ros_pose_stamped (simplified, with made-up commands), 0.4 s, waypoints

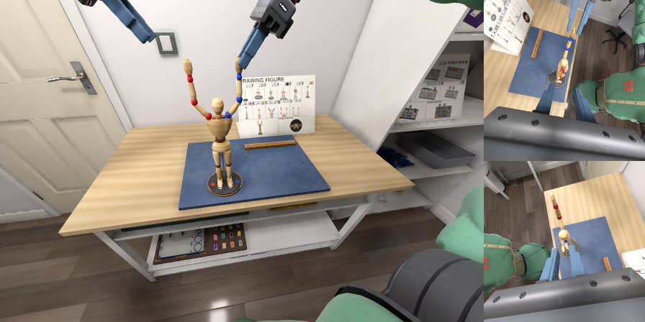R 557 -154 417, 10 55 -83, 99 -15 2, 20. L 584 36 466, -11 -56 -82, -99 13 5, 35. Camera 142 -25 488, 73 -22 -65, -29 -96 0
right_pose: {position: {x: 0.5567, y: -0.1536, z: 0.4168}, orientation: {x: -0.722, y: -0.626, z: -0.231, w: 0.183}}
right_gripper: {position: 0.0198}
left_pose: {position: {x: 0.5837, y: 0.0360, z: 0.4662}, orientation: {x: 0.635, y: -0.712, z: 0.180, w: 0.240}}
left_gripper: {position: 0.0350}

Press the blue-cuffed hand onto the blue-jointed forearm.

right_pose: {position: {x: 0.5470, y: -0.2172, z: 0.4501}, orientation: {x: -0.723, y: -0.625, z: -0.231, w: 0.184}}
right_gripper: {position: 0.0538}
left_pose: {position: {x: 0.5831, y: 0.0358, z: 0.4663}, orientation: {x: 0.635, y: -0.713, z: 0.180, w: 0.239}}
